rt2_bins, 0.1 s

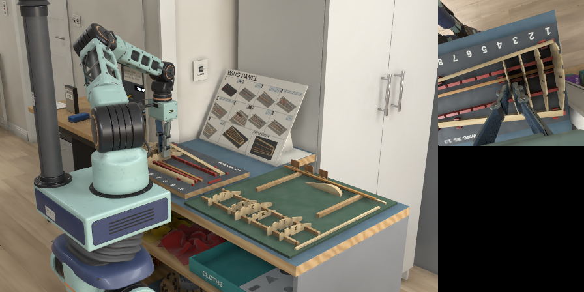R 452 429 54, -2 0 -100, -1 100 0, 12. Base. Camera -592 -1081 701, 62 72 -33, 76 -65 -1

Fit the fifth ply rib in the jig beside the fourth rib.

0 128 128 130 128 128 128 233 128 128 128
